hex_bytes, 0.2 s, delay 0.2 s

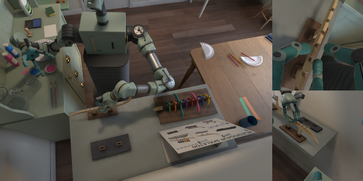R -521 757 513, 69 7 -72, -71 18 -68, 142, tips 0 -82 147, 71 41 147, -71 41 147. L -179 907 320, -62 78 -14, -76 -54 35, 25, tips 0 20 146, 18 -10 147, -17 -10 147. Base. Camera 1017, 4 90 43, 100 -5 0

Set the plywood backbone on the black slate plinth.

8008008008008008000008008008008008008008008008007F07E9820800800800D30800800800800800800800800800800800800
